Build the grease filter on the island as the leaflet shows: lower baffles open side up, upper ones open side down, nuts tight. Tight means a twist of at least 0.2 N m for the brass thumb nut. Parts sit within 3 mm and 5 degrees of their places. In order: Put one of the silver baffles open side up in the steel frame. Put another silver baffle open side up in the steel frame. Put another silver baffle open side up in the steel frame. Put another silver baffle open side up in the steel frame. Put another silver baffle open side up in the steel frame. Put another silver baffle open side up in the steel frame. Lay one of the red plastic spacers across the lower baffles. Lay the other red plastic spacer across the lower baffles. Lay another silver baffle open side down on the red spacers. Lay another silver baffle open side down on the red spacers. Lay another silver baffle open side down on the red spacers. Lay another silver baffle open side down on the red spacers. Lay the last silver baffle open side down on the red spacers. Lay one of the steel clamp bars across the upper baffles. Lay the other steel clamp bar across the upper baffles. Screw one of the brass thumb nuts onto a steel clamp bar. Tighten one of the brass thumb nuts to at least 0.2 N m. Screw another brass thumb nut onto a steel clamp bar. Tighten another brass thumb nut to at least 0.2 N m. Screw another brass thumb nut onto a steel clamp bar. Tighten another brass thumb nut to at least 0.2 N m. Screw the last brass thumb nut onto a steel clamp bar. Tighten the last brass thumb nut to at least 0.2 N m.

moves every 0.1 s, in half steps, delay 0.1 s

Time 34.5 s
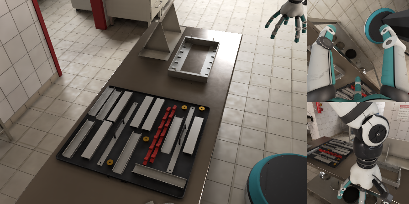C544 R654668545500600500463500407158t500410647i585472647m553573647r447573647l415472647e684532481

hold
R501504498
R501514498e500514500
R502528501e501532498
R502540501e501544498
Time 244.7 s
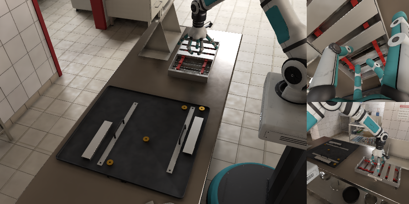C544 R551707569500600499473499404049t500468647i608464633m519526646r481526647l392465634e594589498

R489496400501468498500
R488496392500466500500
R488498392502464501500l496499497
R488498394502464501500l496499496
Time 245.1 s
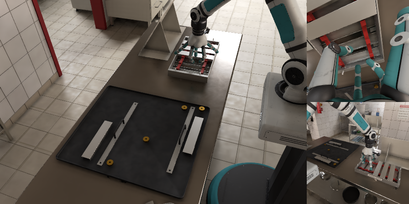C544 R548707545501600500501500400050t500467646i613464629m519526646r481527647l390464632e594578484

R488498394500466500500
R488498394499466502500l499500499
R488498392499464502500
R490498393500464500500
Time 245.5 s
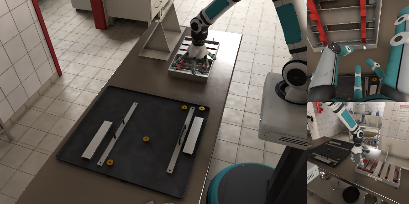C544 R545707525500600501523501403050t500467646i613464629m519526646r481527647l387463629e595572475

R489498395500466500500
R488498394500466500500
R488498394499464502500
R489500395499464502500
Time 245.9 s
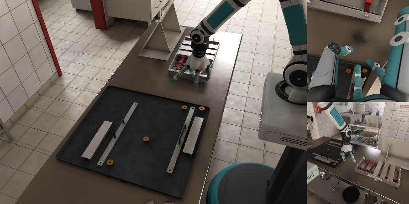C544 R542707502500600502548502412050t500467646i613464629m519526646r481527647l387463629e597568463

R489500395497466501500
R489498395499466502500
R489498395499464502500
R489498395499464502500
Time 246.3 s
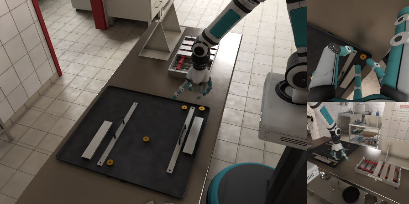C544 R539707476498600503572503431050t500467646i613464629m519526646r481527647l387463629e599564452

R488500397499466502500
R487506399497466501500
R488514401497468501500
R490522416497472501500
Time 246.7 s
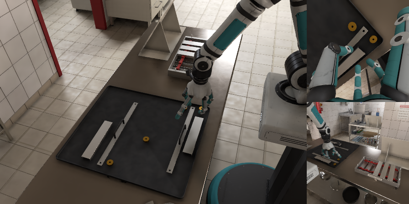C544 R537709454497600502587503451050t500467646i613464629m519526646r481527647l387463629e598564444

R494526434499478502500
R495520457499484502500
R498510474497490501500
R499504488
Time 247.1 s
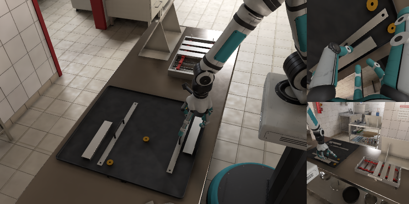C544 R535713444497600502593504463050t500467646i613464629m519526646r481527647l387463629e594565441

hold
hold
hold
hold
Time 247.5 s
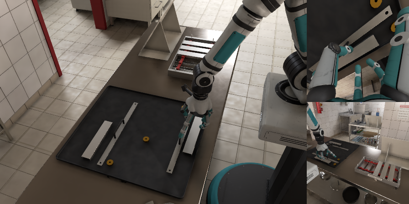C544 R535713443497600501593503463050t500467646i613464629m519526646r481527647l387463629e593566441

hold
R504498505
hold
hold
hold
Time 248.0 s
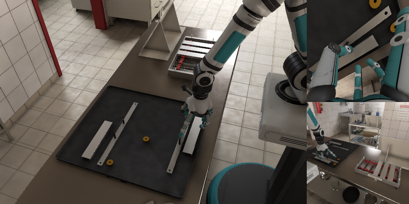C544 R536713443497600501593503463050t500467646i613464629m519526646r481527647l387463629e594565441

R504518502500498500500
R505536503
R505536503501498498500
R504524502
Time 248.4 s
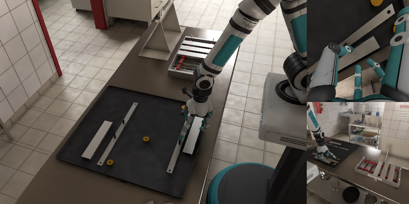C544 R536718443497600501593503464050t500467646i613464629m519526646r481527647l387463629e590567441

R502518501
R502516501
R502512501
R502508501
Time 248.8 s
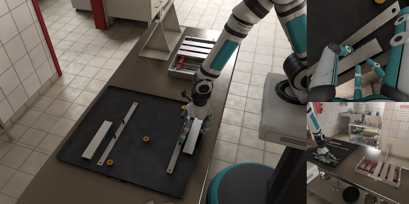C544 R536723443498600501594503465050t500467646i613464629m519526646r481527647l387463629e584570441

R501506503
R501504503t500501500m499499500r501498500
R502504501t500502499r501498499
R502502501t500506498i497501503m497496498r503495498l503501503
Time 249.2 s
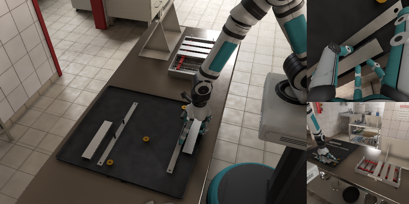C544 R536724444498600501594503465048t500468646i613464629m519526646r482526647l387463629e583571442

R504502502t500509497i494502505m495493497r505493497l506502505
Rt500507498i494502505m496495498r504495498l506502505
R504500500t500509496i494502505m496493497r505493497l506502505
Rt500510496i494502505r504492497l506502505
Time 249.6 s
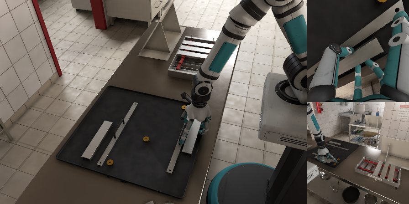C544 R536725444498600501594503465041t500471645i607466634m516523645r484523645l393466634e583571442

Rt500511496i494502505m496493498r504492497l506502505
Ri494502504l506502504
Ri494502504l507502504
Ri494502504m497493497l507502504
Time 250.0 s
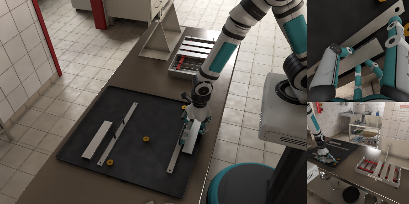C544 R536725444498600501594503465040t500472646i600468639m515523645r485523645l399468639e583571442

R502498501t500511495i494502504r503492497l507502504
R502492501l507502504
R502482501
R504464502
